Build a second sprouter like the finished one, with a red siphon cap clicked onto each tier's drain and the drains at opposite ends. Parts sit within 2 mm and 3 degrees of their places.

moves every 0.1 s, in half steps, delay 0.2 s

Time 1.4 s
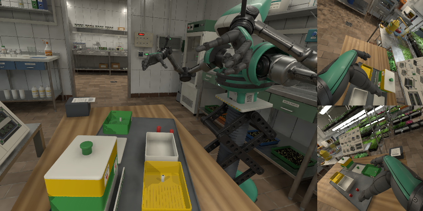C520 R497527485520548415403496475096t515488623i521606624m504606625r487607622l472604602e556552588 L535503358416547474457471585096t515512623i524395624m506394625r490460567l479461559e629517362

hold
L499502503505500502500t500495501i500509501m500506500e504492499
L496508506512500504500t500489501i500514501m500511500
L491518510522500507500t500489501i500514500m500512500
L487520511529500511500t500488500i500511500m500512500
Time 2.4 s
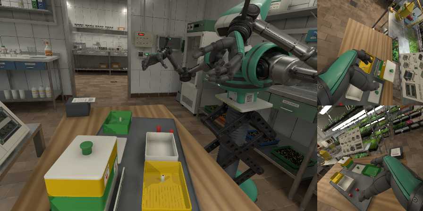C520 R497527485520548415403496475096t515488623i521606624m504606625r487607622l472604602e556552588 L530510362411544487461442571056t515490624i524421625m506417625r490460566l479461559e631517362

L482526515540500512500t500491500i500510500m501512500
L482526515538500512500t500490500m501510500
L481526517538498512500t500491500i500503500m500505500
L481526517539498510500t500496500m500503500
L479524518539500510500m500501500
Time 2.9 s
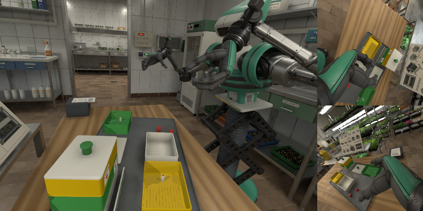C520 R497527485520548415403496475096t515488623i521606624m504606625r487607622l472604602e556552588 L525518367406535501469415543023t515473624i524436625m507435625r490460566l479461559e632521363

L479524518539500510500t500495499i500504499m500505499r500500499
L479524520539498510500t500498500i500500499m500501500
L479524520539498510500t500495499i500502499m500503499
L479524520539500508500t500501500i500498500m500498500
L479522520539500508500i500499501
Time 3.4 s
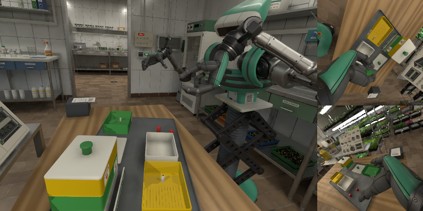C520 R497527485520548415403496475096t515488623i521606624m504606625r487607622l472604602e556552588 L519524373404525510476403509016t515469624i524438624m506438625r490460566l479461559e632525363

L480522522540500505500
L479524524540500505500
L479522524540500505500
L481520524540500505500
L480520522540500505500
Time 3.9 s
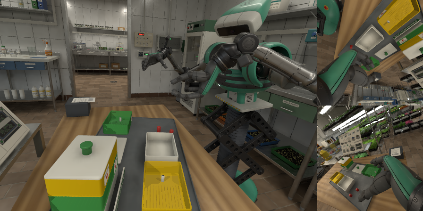C520 R497527485520548415403496475096t515488623i521606624m504606625r487607622l472604602e556552588 L513530379403515517481405475018t515470624i524437625m506436625r490460566l479461559e632528364

L481520524541500503500
L481520524541500503500
L481520524539500503500
L480520522539498503500
L482518521540498501500
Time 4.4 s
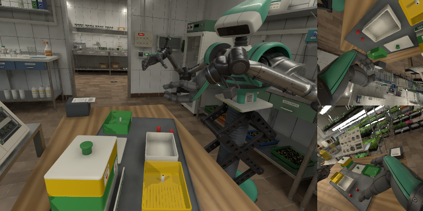C520 R497527485520548415403496475096t515488623i521606624m504606625r487607622l472604602e556552588 L508535385402505520484420442018t515470624i524437625m506436625r490460566l479461559e631532365

L482518521540498501500
L482516521540498501500
L481516519540496499500
L481516519540494499500
L481516517540494499500
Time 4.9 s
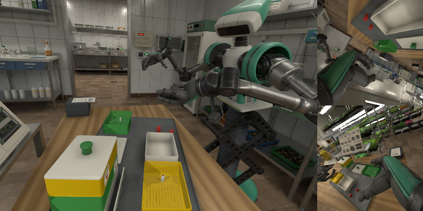C520 R497527485520548415403497475096t515488623i521606624m504606625r487607622l472604602e556552588 L503539390402498519486443419018t515470624i524437625m506436625r490460566l479461559e628539367

L481514519540494499500e491534516
L483514519539492497500e493530515
L483512519539490497500e495532516
L482514521539490495500
L481510524537488496500
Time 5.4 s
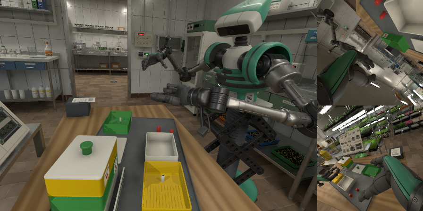C520 R497527485520548415403496475096t515488623i521606624m504606625r487607622l472604602e556552588 L498543394401495511490476403018t515470624i524437625m506436625r490460566l479461559e625548371

L483508525536488494500
L485510529537486491500
L486510528537486491500
L486510528535484490500
L486510526534482488500
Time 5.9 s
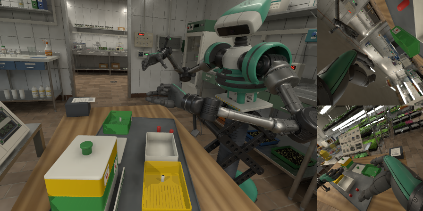C520 R497527485520548415403496475096t515488623i521606624m504606625r487607622l472604602e556552588 L493546400400500499501510400018t515470624i524437625m506436625r490460566l479461559e624556375

L486512526533482486500
L488514525531480485500
L488516525528480484500
L486516526528478482500
L485518524530478481500
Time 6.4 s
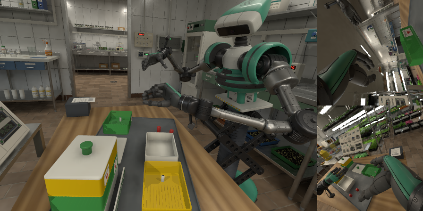C520 R497527485520548415403496475096t515488623i521606624m504606625r487607622l472604602e556552588 L489550407403516483522539411018t515470624i524437625m506436625r490460566l479461559e623555375

L483518523530478481500
L481520526527478480500
L481522526524478479500
L480522528526478478500
L479522531526478478500
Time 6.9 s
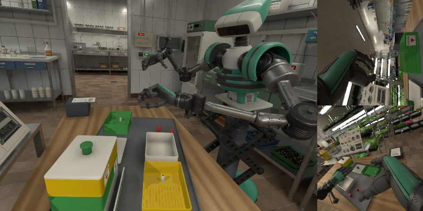C520 R497527485520548415403497475096t515488623i521606624m504606625r487607622l472604602e556552588 L485556412411536472545552427018t515470624i524437625m506436625r490460566l479461559e613547370

L478522533524478477500
L476522534524478477500
L476522534523478475500
L477522531523478475500
L477522531523480475500
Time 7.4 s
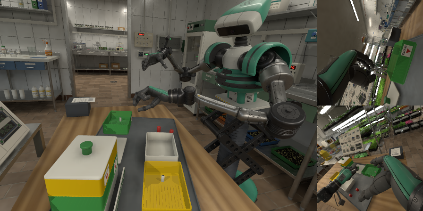C520 R497527485520548415403497475096t515488623i521606624m504606625r487607622l472604602e556552588 L480563420427560466568555451018t515470624i524437625m506436625r490460566l479461559e600552377

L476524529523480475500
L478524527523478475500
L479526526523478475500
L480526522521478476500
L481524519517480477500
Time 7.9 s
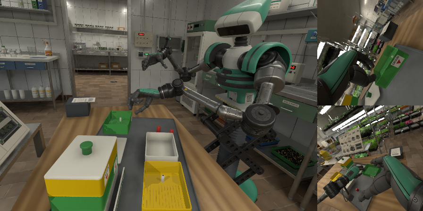C520 R497527485520548415403496475096t515488623i521606624m504606625r487607622l472604602e556552588 L475570428450581470587544477018t515470624i524437625m506436625r490460566l479461559e586557388

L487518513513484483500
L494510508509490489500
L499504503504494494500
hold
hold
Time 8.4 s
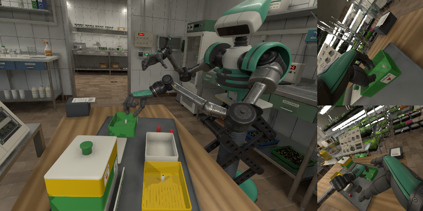C520 R497527485520548415403497475096t515488623i521606624m504606625r487607622l472604602e556552588 L472576432468591475595531494018t515470624i524437625m506436625r490460566l479461559e579558395

L500500500
L500498500e500494494
L499490503498506501500
L497480503497512499500
L498476507494520496500
L494474508492528494500
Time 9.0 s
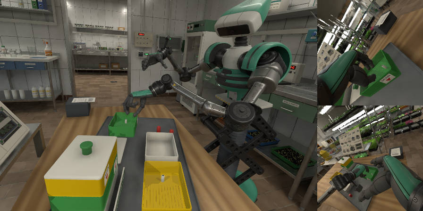C520 R497527485520548415403497475096t515488623i521606624m504606625r487607622l472604602e556552588 L472574432468591475595531492018t515470624i524437625m506436625r490460566l479461559e578557394

L493482511489534493500
L493494511489536491500
L496500512489536491500
L494498513489538493500
L494498513489538493500
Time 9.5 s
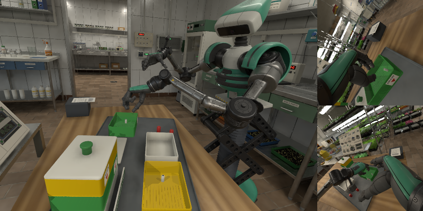C520 R497527485520548415403497475096t515488623i521606624m504606625r487607622l472604602e556552588 L470570435467591476590522462018t515470624i524437625m506436625r490460566l479461559e576551391

L493498511489536491500
L493500511489536491500
L494500513489538493500
L494500513489538493500
L494498513487536492500
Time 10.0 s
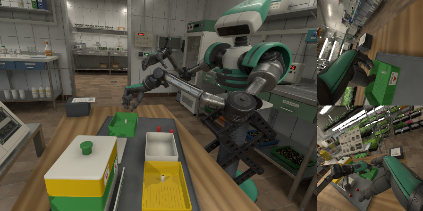C520 R497527485520548415403497475096t515488623i521606624m504606625r487607622l472604602e556552588 L468570438465591477575512435018t515470624i524437625m506436625r490460566l479461559e573546390

L494498513487536492500
L493500511489538493500
L493500511489538493500
L493500511489536491500
L494498513489536491500
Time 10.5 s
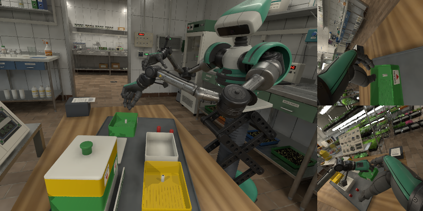C520 R497527485520548415403496475096t515488623i521606624m504606625r487607622l472604602e556552588 L467571441464591479550500413018t515470624i524437625m506436625r490460566l479461559e567541394

L494500513489536491500
L494508513489536493500
L493518511490534495500
L496524508492524496500
L498520505494516496500
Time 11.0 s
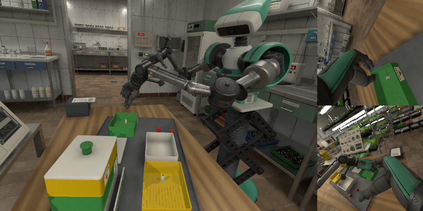C520 R497527485520548415403496475096t515488623i521606624m504606625r487607622l472604602e556552588 L465572445464591481519488403018t515470624i524437625m506436625r490460566l479461559e560537401

L501512502
L501504502
hold
hold
L499506498
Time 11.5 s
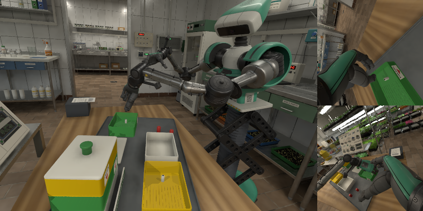C520 R497527485520548415403496475096t515488623i521606624m504606625r487607622l472604602e556552588 L464575446464592482509484402018t515470624i524437625m506436625r490460566l479461559e559537404

L499516498
L498530501
L498536501t500498500i500503500m500502500
L500532500t500496500i500505500m500504500
L500522500i500505500m500504500
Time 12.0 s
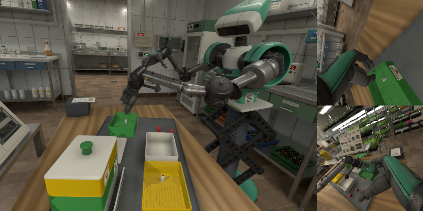C520 R497527485520548415403497475096t515488623i521606624m504606625r487607622l472604602e556552588 L464582445464592482509484402016t515469624i524438626m506437625r490460566l479461559e559539405

L501510502t500496500i500506500m500505500
Lt500497500i500506500m500505500
Lt500497500i500506500m500505500
Lt500497500i500505499m500505500
Lt500497500i500501499m500505500
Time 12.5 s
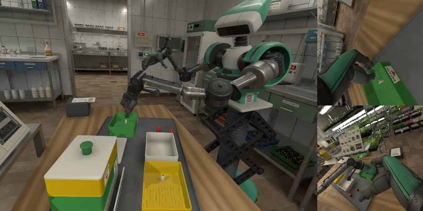C520 R497527485520548415403496475096t515488623i521606624m504606625r487607622l472604602e556552588 L464584446464592482509484402004t515464624i524446626m506444625r490460566l479461559e559540405

Lt500499500i499502499m499500500
Lt501484494i497509497m499506496r500500499l500499499
Lt504468484i495517493m499513491r500500497l500500498
Lt506459475i494523488m499519488l501500497
L502498499t506461476m498517489r500500497l501500497
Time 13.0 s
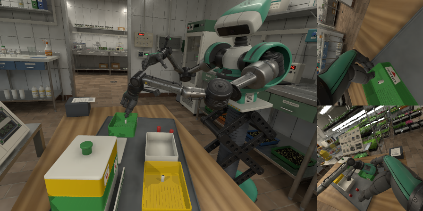C520 R497527485520548415403497475096t515488623i521606624m504606625r487607622l472604602e556552588 L464584446464592482509484402000t516461624i527450625m507448624r490460564l479461558e559540405

L502486495500494500500t506459475i491520490m498518489r500500497
L505470490498488501500t506460476i493521489r500500497l500500498
L510444480498478501500i493522488r500500497l500500498e510480467
L516426473500468500500e513474457
L518424466500462500500i493523488m499517490r500499497l500499498
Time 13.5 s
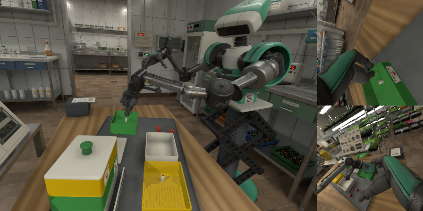C520 R497527485520548415403497475096t515488623i521606624m504606625r487607622l472604602e556552588 L465578443466591478517484403000t515461623i524449626m505449623r490460560l479461554e560538402

L518440466500460500500
L518462466500460500500
L518482466498460501500r500499498l500499499
L517494464497458499500
L517500464499458498500
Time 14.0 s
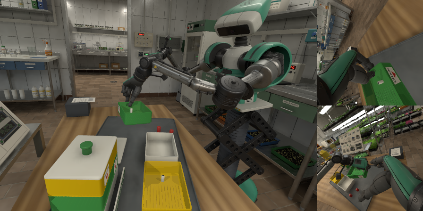C520 R497527485520548415403497475096t515488623i521606624m504606625r487607622l472604602e556552588 L470565433476591467553484417000t515461624i524449626m506449624r490459557l478459552e565535392

L515500465500460500500t506460475r499498499l500499499
L517500464500460500500
L518498466500460500500
L517498464499460498500
L517498464497460499500
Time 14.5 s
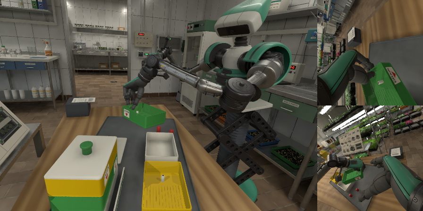C520 R497527485520548415403497475096t515488623i521606624m504606625r487607622l472604602e556552588 L475565424489592461579485441000t515461623i524449626m506449624r490457556l478458551e569535388

L517498464497458499500
L518500466500460500500
L515500465500460500500
L517498462498460501500e504492492
L517496462497460499500
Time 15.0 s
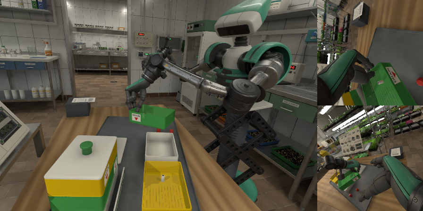C520 R497527485520548415403497475096t515488623i521606624m504606625r487607622l472604602e556552588 L480565414504592460595484474000t515461623i524449626m506449624r490457556l478458551e572536385

L517498464499460498500
L517500464499458498500
L517500462500458500500
L517498462500460500500i493523487m499516490
L517498462499460498500
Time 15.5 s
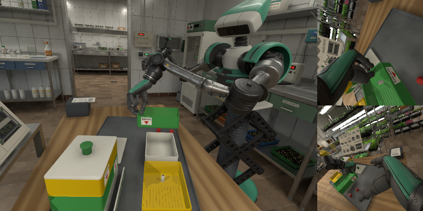C520 R497527485520548415403497475096t515488623i521606624m504606625r487607622l472604602e556552588 L484565406517592464599484506000t515461623i524449626m506449624r490457556l478458551e573535384

L517498462499460498500
L517498462498460501500
L519498462498460501500
L519498462499460498500
L519498462499460498500
